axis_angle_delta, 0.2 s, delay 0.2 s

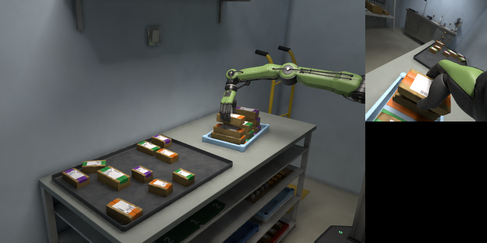R 341 -683 897, -3 19 -98, 96 26 2, 58, tips 15 11 125, 21 84 126, 4 84 125, -13 84 122. Base. Camera 1595 298 1438, -64 -69 -34, -74 68 2

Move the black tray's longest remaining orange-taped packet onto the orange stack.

position: 0.3 0.0 -0.1; rotation: -0.13 0.99 0.05 0.3; gripper: 4.3; thumb: 0.0 1.7 -0.1; index: 0.0 -1.0 -0.1; middle: 0.0 -0.5 -0.1; ring: 0.0 -0.2 0.0
base: 0.2 0.0 0.0
